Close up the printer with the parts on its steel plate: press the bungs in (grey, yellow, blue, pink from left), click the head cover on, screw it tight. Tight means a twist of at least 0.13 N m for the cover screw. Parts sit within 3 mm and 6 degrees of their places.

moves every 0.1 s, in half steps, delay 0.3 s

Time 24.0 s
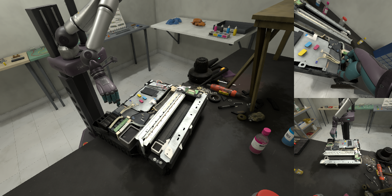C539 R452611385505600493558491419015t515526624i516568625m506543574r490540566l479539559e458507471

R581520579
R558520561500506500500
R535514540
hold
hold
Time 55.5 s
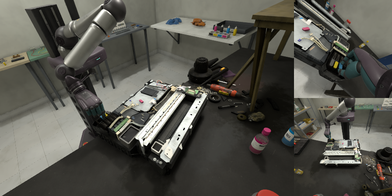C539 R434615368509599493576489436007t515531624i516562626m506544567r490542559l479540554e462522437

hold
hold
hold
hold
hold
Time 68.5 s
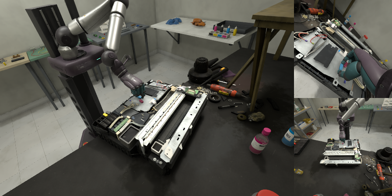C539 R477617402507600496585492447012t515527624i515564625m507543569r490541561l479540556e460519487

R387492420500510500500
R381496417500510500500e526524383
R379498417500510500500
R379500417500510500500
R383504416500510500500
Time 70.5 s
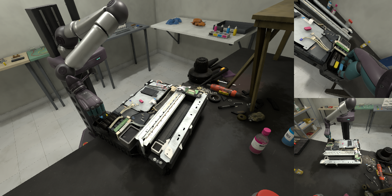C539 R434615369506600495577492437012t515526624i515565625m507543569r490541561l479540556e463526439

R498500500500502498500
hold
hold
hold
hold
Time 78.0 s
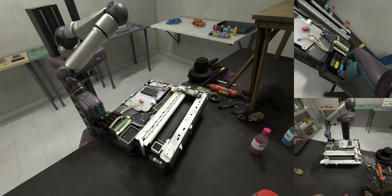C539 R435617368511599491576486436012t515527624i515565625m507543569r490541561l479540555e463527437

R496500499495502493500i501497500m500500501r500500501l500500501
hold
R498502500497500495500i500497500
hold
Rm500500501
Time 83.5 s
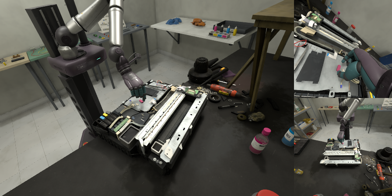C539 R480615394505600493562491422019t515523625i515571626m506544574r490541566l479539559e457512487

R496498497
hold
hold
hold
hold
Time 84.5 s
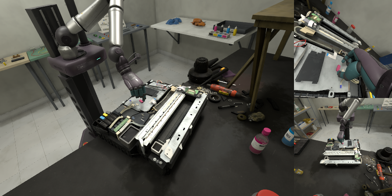C539 R479615394505600493562491422019t515523625i515571626m506544574r490541566l479539559e458513486

hold
Ri500499499
hold
Rt500506500i500493500
Ri500496500
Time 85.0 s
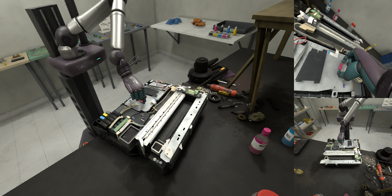C539 R479619394506600493560491421019t515523625i515571626m506544574r490541566l479539559e459516487

Rt500506500i500495500
Rt500502499
Rt500504499i500495499m500500498r500500499l500500499
Rm500500497r500500498l500500498
Rr500500497
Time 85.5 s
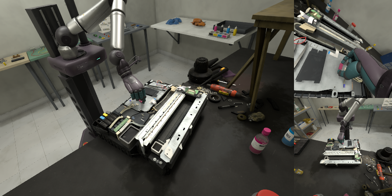C539 R479619394506600494560491421013t515527625i515567626m506544574r490541566l479539559e459516487

Rm500500498l501500498
Rm500500498
hold
hold
R496480499
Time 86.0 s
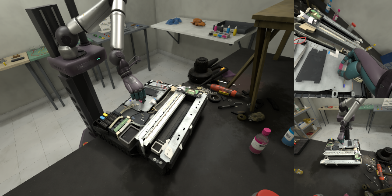C539 R479619394506600493560491421012t515527625i515566626m506544572r490540563l479539557e459516487

R492460497
R470448485498496500500
R438452468498490500500e493468469
R406468450498484500500e513496443
R384482438498482498500e529516415
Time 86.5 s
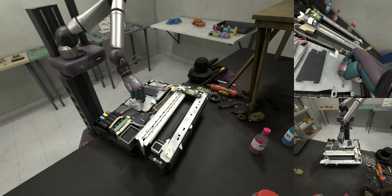C539 R479617394506600493560491421012t515527625i515566626m506544570r490540563l479539557e458514487

R371492432498480498500
R365494429497478495500
R363496429497478495500
R363498429497478495500
R368504426498480498500
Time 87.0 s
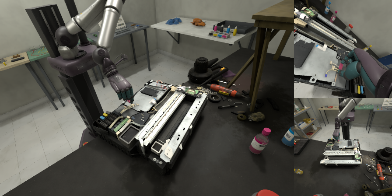C539 R463611385507599493567490427012t515527625i515566626m506544570r490540563l479539557e460512476

R380510425498484498500
R407524435
R433532449500494498500
R462530468
R480518483
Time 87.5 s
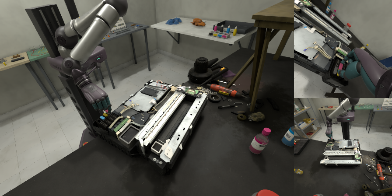C539 R437611370510599492577487437012t515527625i515566626m506544570r490540563l479539557e462521439

hold
hold
hold
hold
hold
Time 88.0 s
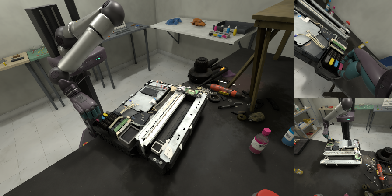C539 R431615364511599492578487439012t515527625i515566626m506544570r490540563l479539557e460525430

hold
hold
hold
hold
R498500500
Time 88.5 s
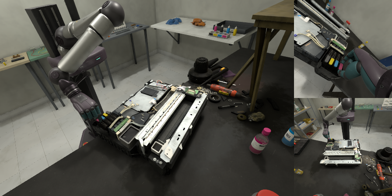C539 R431616364511599492578487439012t515527625i515566626m506544570r490540563l479539557e460525430

hold
hold
hold
hold
hold
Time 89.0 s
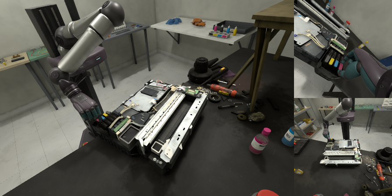C539 R431616364511599492578487439012t515527625i515566626m506544570r490540563l479539557e460525430

hold
hold
hold
hold
R500500502
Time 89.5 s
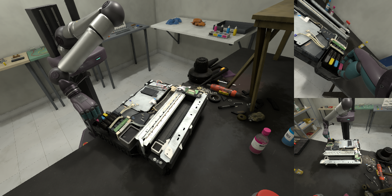C539 R431616364511599492578487439012t515527625i515566626m506544570r490540563l479539557e460525430

hold
hold
hold
hold
hold
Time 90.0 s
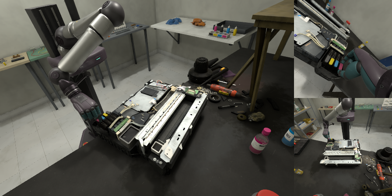C539 R431616364511599492578487439012t515527625i515566626m506544570r490540563l479539557e460525430

hold
hold
hold
hold
hold
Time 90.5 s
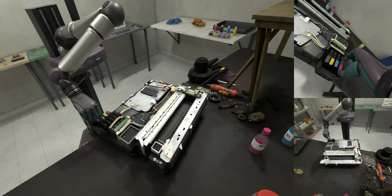C539 R431616364511599492578487439012t515527625i515566626m506544570r490540563l479539557e460525430

hold
hold
R498502500
hold
R498504500
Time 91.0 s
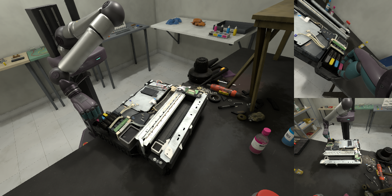C539 R431616364511599492578487439012t515527625i515566626m506544570r490540563l479539557e460525430

hold
hold
R498500502
hold
hold
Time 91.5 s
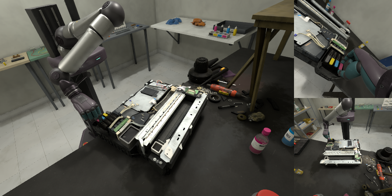C539 R431616364511599492578487439013t515527625i515566625m506544570r490540563l479539557e460526430

hold
hold
hold
hold
R498500502
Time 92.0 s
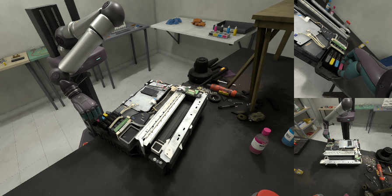C539 R431616364511599492578487439013t515527625i515566625m506544570r490540563l479539557e460526430

hold
hold
hold
hold
hold
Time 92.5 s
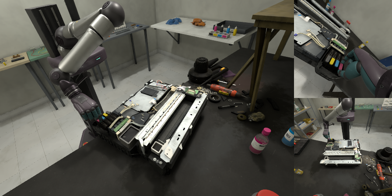C539 R431617364511599492578487439013t515527625i515566625m506544570r490540563l479539557e460526430

Rt500502500i500498500
Rt500499500i500499500
Rt500498500i500502500
Rt500496500i500504500
Rt500496500i500505500
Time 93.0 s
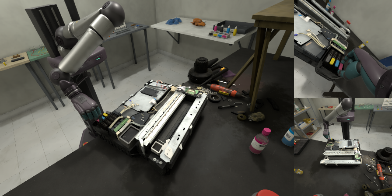C539 R431617365511599492578487439013t515527625i515566626m506544570r490540563l479539557e460526430

Rm500500501r500500501l500500501
Rm500500502r500500502l500500502
hold
hold
Rm500500501
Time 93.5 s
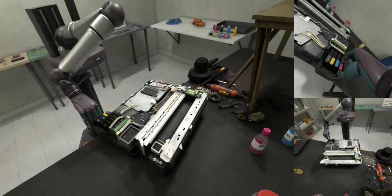C539 R431617365511599492578487439019t515523625i515570626m506544570r490540563l479539557e460526430

hold
hold
R508480513498500498500m500500501e508490526
R522464530497500495500t501501500r500500501
R540460555493502493500m500500502l500500501
